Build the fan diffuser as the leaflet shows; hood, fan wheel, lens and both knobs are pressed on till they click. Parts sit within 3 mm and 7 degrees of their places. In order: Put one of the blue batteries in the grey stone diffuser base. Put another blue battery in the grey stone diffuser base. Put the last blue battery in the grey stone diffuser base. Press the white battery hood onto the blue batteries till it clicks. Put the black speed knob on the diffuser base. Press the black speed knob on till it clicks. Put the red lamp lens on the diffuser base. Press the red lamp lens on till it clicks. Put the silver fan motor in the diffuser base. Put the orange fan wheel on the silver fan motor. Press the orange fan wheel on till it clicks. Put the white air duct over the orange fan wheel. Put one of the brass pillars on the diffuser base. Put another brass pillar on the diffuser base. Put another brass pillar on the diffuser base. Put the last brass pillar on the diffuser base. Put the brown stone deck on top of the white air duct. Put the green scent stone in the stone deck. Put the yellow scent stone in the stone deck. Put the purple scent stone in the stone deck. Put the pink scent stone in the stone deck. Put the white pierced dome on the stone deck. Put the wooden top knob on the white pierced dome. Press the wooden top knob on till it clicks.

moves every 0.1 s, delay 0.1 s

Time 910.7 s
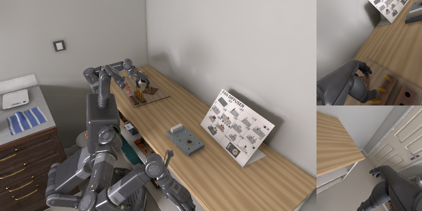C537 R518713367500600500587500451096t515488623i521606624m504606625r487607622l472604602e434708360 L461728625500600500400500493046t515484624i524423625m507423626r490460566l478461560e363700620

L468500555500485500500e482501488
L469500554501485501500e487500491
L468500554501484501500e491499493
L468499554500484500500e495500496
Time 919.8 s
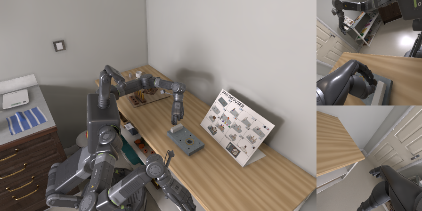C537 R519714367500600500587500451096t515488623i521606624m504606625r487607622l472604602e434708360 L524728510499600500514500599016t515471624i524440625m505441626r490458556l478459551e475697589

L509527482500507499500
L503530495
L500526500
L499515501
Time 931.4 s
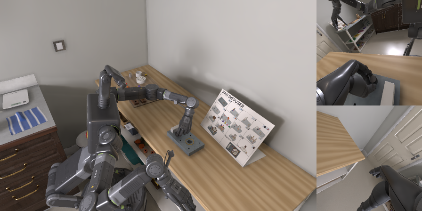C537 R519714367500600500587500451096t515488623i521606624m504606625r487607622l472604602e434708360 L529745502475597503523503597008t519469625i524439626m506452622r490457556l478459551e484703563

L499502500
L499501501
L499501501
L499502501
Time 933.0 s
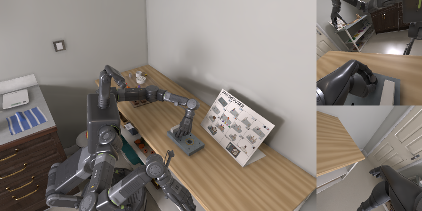C537 R519714367500600500587500451096t515488623i521606624m504606625r487607622l472604602e434708360 L529748502473596504523503597009t517469625i525436627m506454621r490457556l478459551e485704561

L499499501t501503500i500498499m500496500
Lt500506500i500495499m500491501r500501501l500501501
Lt499510500i500493499m500482503r500501502l501502503
Lt497510499i499495499m500483503r500502506l501502505
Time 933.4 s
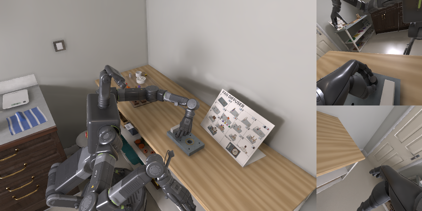C537 R519714367500600500587500451096t515488623i521606624m504606625r487607622l472604602e434708360 L529748502473596503523503597018t518473625i525433626m506447622r490458556l478459551e485704561

L499497501t497509499m500488502r500501504l500501504
L499494501500500499500i499501500m501493502
L497486501499500495500t499498500i500501500r500502503l500500502
L495481501498500490500t500494500r500502504
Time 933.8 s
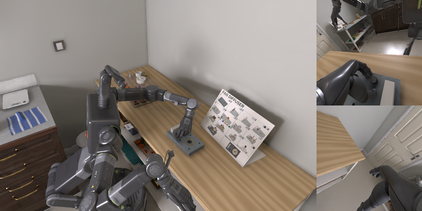C537 R519714367500600500587500451096t515488623i521606624m504606625r487607622l472604602e434708360 L530746502474597503523503597038t515483624i523430625m506431625r490459561l478461556e485704561

L492484503498500486500t500494501
L490492504498500485500l500500502
L491497504498500487500r500499501e492496527
L493498502498500491500r500499501e494496518
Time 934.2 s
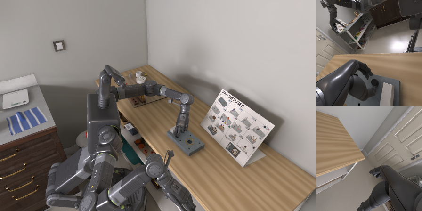C537 R519714367500600500587500451096t515488623i521606624m504606625r487607622l472604602e434708360 L527741503494600501523500597032t515477625i524430625m507430626r490461565l478461558e482701573

L496499501499500495500l501500501
Lr500499501
hold
hold
L499499500t500494500i500505500m500506500
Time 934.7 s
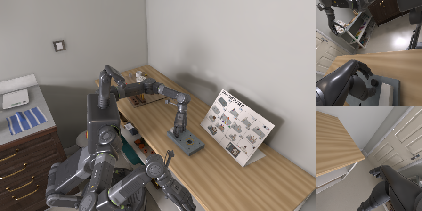C537 R519714367500600500587500451096t515488623i521606624m504606625r487607622l472604602e434708360 L527741503500600500523500597031t515477625i524430625m507430626r491460566l479461559e480700579

L500500500
Lt500494499m500506499
Lt500495499i500505500m500506499
Lt500496500i500505500m500506500
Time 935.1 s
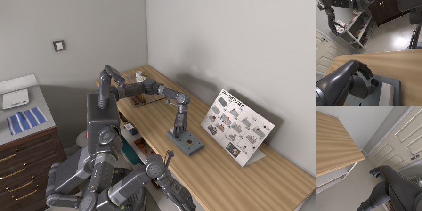C537 R519714367500600500587500451096t515488623i521606624m504606625r487607622l472604602e434708360 L527742503500600500523500597020t515470624i524435625m507436625r491460566l479461559e480700578

Li500505500
Lt500497500i500505500m500505500
Lt500496500i500505500m500506500
Lt500495500i500505500m500506500
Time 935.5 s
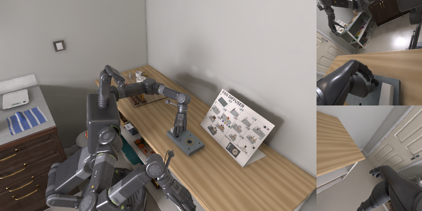C537 R519714367500600500587500451096t515488623i521606624m504606625r487607622l472604602e434708360 L527742503500600500523500597010t515467624i524441625m507443625r491460566l479461559e480700578

Li500505500m499506500
L499501500t500495500i500505500
L499503500t500495500i500505500
L498505500t500495500m500501500
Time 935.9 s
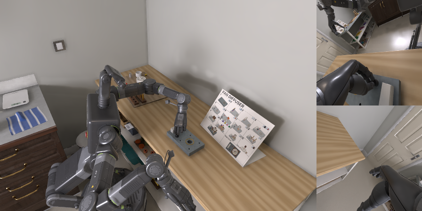C537 R519714367500600500587500451096t515488623i521606624m504606625r487607622l472604602e434708360 L527742503500600500523500597000t515461625i524447626m506449626r491460566l479461559e480701578

L498506501t500497499i499503499m500502499
L499508501t500492497i499504498m500505498r499500498l500500499
L499511501r499500497l500500498
L500514502
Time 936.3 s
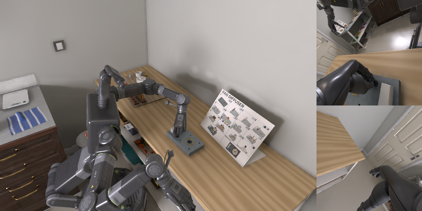C537 R518714367500600500587500451096t515488623i521606624m504606625r487607622l472604602e434708360 L527743503501600499523500597000t515461625i524450625m506451625r490460565l479461559e480702578

L500516502r500500497l500500498
L500517502
L500518502
hold
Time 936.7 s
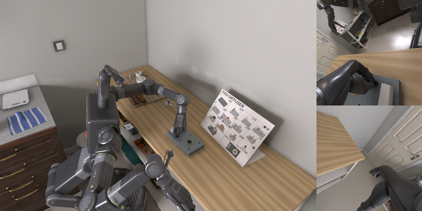C537 R518714367500600500587500451096t515488623i521606624m504606625r487607622l472604602e434708360 L527744502501600499523501597000t514462625i524451625m506453625r490460562l479461556e480702578

hold
L499512502t502490497r500499499l500499499
L499507501t502496498i500496501m500495500r500499500l501500500
L499502501t501508500i501485502m501483502r500500502l500500502
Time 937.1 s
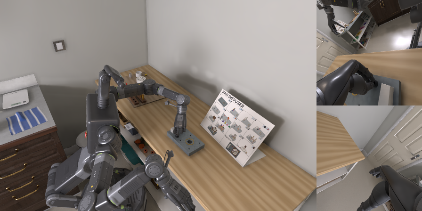C537 R518714367500600500587500451096t515488623i521606624m504606625r487607622l472604602e434708360 L527744502501600499523500597000t514463625i523451624m506453624r490459561l478460556e480702578

L499497501t501516499i501477501m501480500r500499503l501501503
L499493500t501518500i501476501m500477501r500500502
L498488501t500512500i500484500m499484500r500500502l500500502
L495477507500498500500t500505500i499494500m499493500e497485506
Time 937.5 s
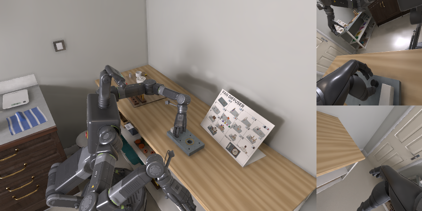C537 R519714367500600500587500451096t515488623i521606624m504606625r487607622l472604602e434708360 L527742502500600500523500597033t515477624i524429625m507430625r490459564l479461559e480702578

L490468516500496500500t500501500i500499500m500499500l500500501e492480517
L480475534500491500500i500501500r500501501e481486539
L470489550500487500500e468496557
L466496558499485500500e458499562
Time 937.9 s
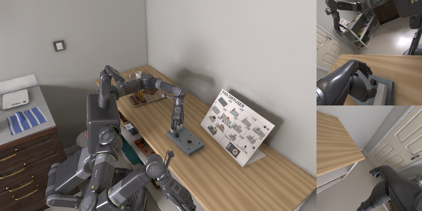C537 R519714367500600500587500451096t515488623i521606624m504606625r487607622l472604602e434708360 L521733512500600500514500599039t515480624i524426625m506426625r490460566l479461560e476696587

L465497558499485501500e453499557
L466498556500485501500e450500550
L466498557501484501500e445502546
L466497557500485501500e441501540
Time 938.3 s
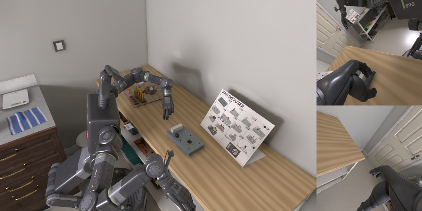C537 R519714367500600500587500451096t515488623i521606624m504606625r487607622l472604602e434708360 L506732536500600500492500600039t515480624i524427625m506426625r490460566l479461560e456696612

L465497558500485501500e436502535
L466497557500485500500e434503528
L466497558500485500500e431503522
L466498558500485501500
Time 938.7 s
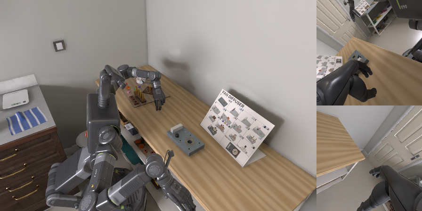C537 R519714367500600500587500451096t515488623i521606624m504606625r487607622l472604602e434708360 L492730560501600500469501595039t515480624i524427625m506426625r490460566l479461560e429697626

L466498557500485501500
L466498558501484501500
L467498558501485501500
L467498557500485501500
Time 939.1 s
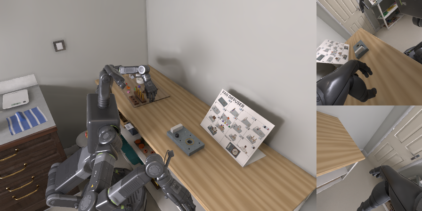C537 R518714367500600500587500451096t515488623i521606624m504606625r487607622l472604602e434708360 L477730584500600500449500586039t515480624i524427625m506426625r490460566l479461560e400699631

L467497558500485500500
L467498556500485500500
L467498556501485501500e459506487
L468498557501485501500e467507487
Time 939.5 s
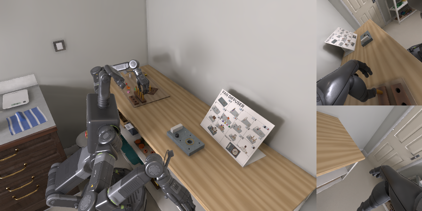C537 R518714367500600500587500451096t515488623i521606624m504606625r487607622l472604602e434708360 L463729608500600499431501572039t515480624i524427625m506426625r490460566l479461560e377700626

L468497557500485500500
L468498557500485500500
L467498557501485501500
L468498556501485501500
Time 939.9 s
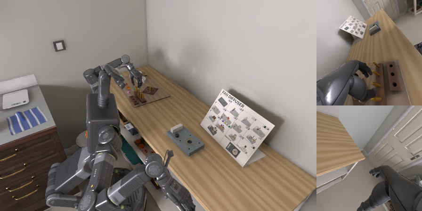C537 R518713367500600500587500451096t515488623i521606624m504606625r487607622l472604602e434708360 L448728632501600499416501555039t515480624i524427625m506426625r490460566l479461560e364702620

L468497557500484501500e492502495
L468498558500484501500e498502499
L469498557501485501500e502500501
L469498557501485500500e506497504
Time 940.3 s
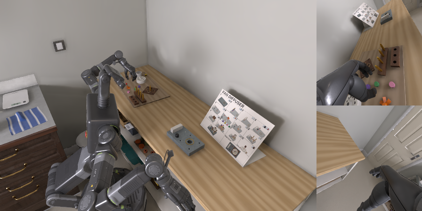C537 R518713367500600500587500451096t515488623i521606624m504606625r487607622l472604602e433708360 L434727656500600499406501534039t515480624i524427625m506426625r490460566l479461560e360703618

L470501555501485501500e510497506
L476510544501488501500e508500504
L483522532501491501500e504500502
L492532518e499502499
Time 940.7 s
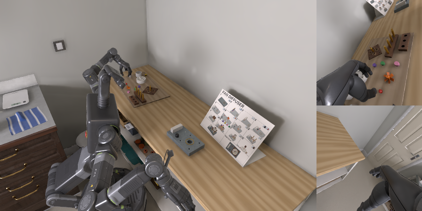C537 R518713367500600500587500451096t515488623i521606624m504606625r487607622l472604602e433708360 L421730677500600499401500515039t515480624i524427625m506426625r490460566l479461560e363702620

L498536508
L501534502
L501528500
L501517499
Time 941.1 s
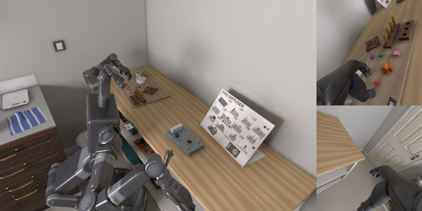C537 R518713367500600500587500451096t515488623i521606624m504606625r487607622l472604602e434708360 L419744680500600500401500513039t515480624i524427625m506426625r490460566l479461560e362703620

hold
hold
hold
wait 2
L503499499
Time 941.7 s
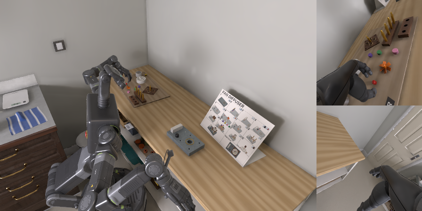C537 R518713367500600500587500451096t515488623i521606624m504606625r487607622l472604602e434708360 L419747680500600500401500513039t515480624i524427625m506426625r490460566l479461560e362703619

hold
L503500500
hold
hold
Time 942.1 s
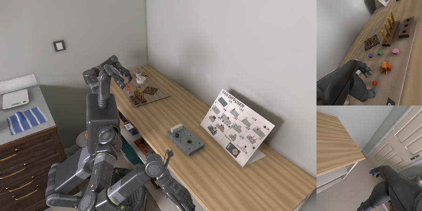C537 R518713367500600500587500451096t515488623i521606624m504606625r487607622l472604602e434708360 L420747680500600500401500513039t515480624i524427625m506426625r490460566l479461560e362703619

hold
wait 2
L500506500t500495500i500505500m500505500
L500513501
L500514501t500495500i500505500m500505500
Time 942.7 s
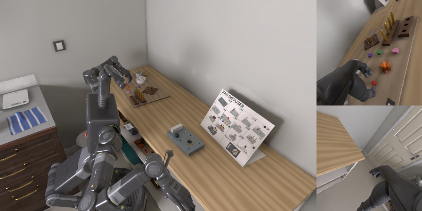C537 R518713367500600500587500451096t515488623i521606624m504606625r487607622l472604602e434708360 L420749680499600500401499513034t515478624i524429625m506429625r490460566l479461560e362703619

L501511501t500496500i500505500m500505500
L501506500t500496500i500505500m500505500
Lt500496500i500505500m500505500
Lt500496500i500505500m500505500
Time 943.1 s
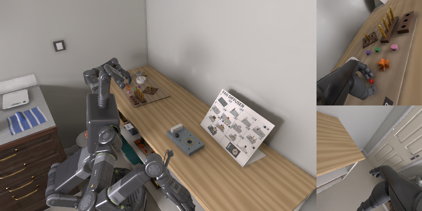C537 R518713367500600500587500451096t515488623i521606624m504606625r487607622l472604602e434708360 L420753680500600500401500513023t515473624i524435625m506435625r490460566l479461560e362704619

Lt500496500i500505500m500505500
Lt500496500i500506500m500505500
Lt500495500i500506500m500505500
Lt500495500i500506500m500505500
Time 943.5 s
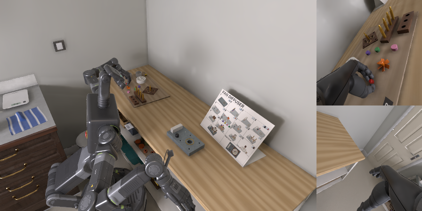C537 R518713367500600500587500451096t515488623i521606624m504606625r487607622l472604602e434708360 L420753680500600500401500513012t515468624i524441626m506441625r490460566l479461560e362704619

Lt500495500i500506500m500505500
Lt500498499i499502499m500501499
Lt501493497i499503498m500503498r500500499l500500499
L501499500t501487495i498505497m499505497r500500497l501500497
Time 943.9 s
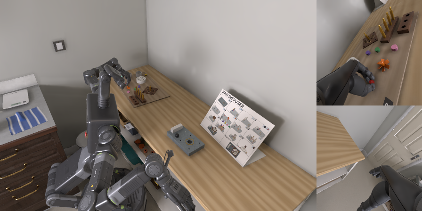C537 R518713367500600500587500451096t515488623i521606624m504606625r487607622l472604602e434708360 L420753680500600500401500513008t515467625i524445626m506443626r490460566l479461560e362704619

L501498500t502484495i498507497m499506497
L501494500t501486496r500500497
L501489500m500507497r500500497l501500497
L501475500t501488496
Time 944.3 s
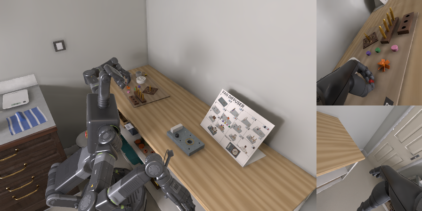C537 R518713367500600500587500451096t515488623i521606624m504606625r487607622l472604602e434708360 L420752680500600500401500513005t515464624i524445625m506444625r490460563l479461557e362704619

L501462499r500500497
L503453497r500500497l500500498
L506453493
L515462480
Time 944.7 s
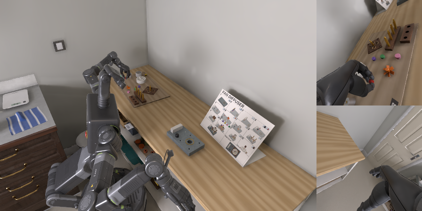C537 R518713367500600500587500451096t515488623i521606624m504606625r487607622l472604602e434708360 L420736680500600500401500513005t515464624i524445625m506444625r490460559l479461554e363702620

L525474466r500499498l500499498e492504495
L533487456e488504493
L537496451e489504493
L538501448r499499499l500499499
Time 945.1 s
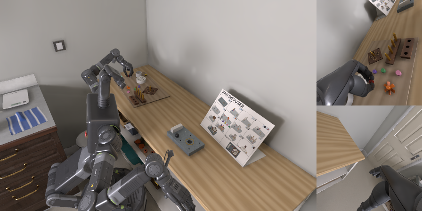C537 R518713367500600500587500451096t515488623i521606624m504606625r487607622l472604602e434708360 L431726665499600501401499513005t515464624i524445625m506444625r491460557l479460552e360703618

L538503448
L539502448499500499500
L539503447r500498499l500499500
L538502447
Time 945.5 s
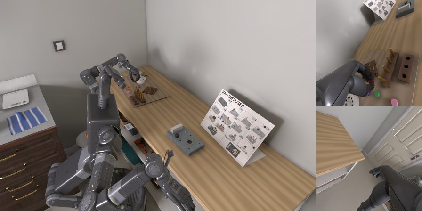C537 R518713367500600500587500451096t515488623i521606624m504606625r487607622l472604602e434708360 L447727643500600500401500513005t515464624i524445625m506444625r490459556l478459551e358702617

L538502448
L538502449
L538502450
L538501449
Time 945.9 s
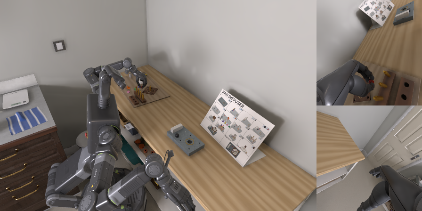C537 R518714367500600500587500451096t515488623i521606624m504606625r487607622l472604602e434708360 L463728621500600500401500513005t515464624i524445625m506444625r490457556l478458551e364700621

L538502448
L537502449
L538502448
L538501449e561497511
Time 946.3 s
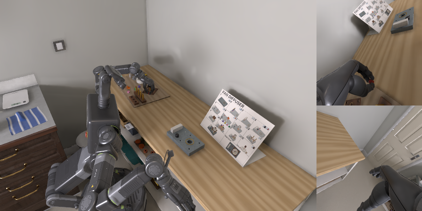C537 R518714367500600500587500451096t515488623i521606624m504606625r487607622l472604602e434708360 L479729599500600500401500513005t515464624i524445625m506444625r490457556l478458551e381700628

L537502449e562495506
L537501449e566494500
L537503448
L537502449
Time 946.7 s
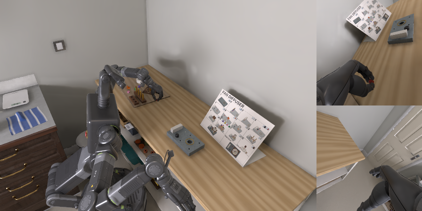C537 R518714367500600500587500451096t515488623i521606624m504606625r487607622l472604602e434708360 L495730577500600500401500513005t515464624i524445625m506444625r490457556l478458551e408699630

L536502449
L537501448e566496476
L537501449e562493470
L536501450e557493465
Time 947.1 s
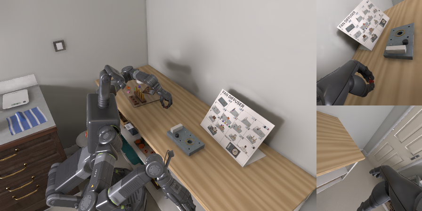C537 R519714367500600500587500451096t515488623i521606624m504606625r487607622l472604602e434708360 L511731555499600500401499513005t515464624i524445625m506444625r490457556l478458551e438698623

L535500449
L536502449
L536501450
L536501449
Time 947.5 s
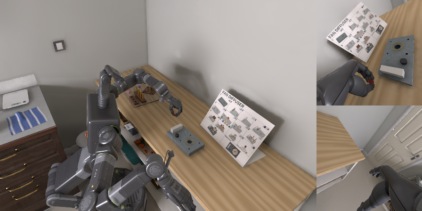C537 R519714367500600500587500451096t515488623i521606624m504606625r487607622l472604602e434708360 L527732534499600500401499513005t515464624i524445625m506444625r490457556l478458551e461696607

L534503452e534497452
L527511461e525501460
L518519473
L509525488
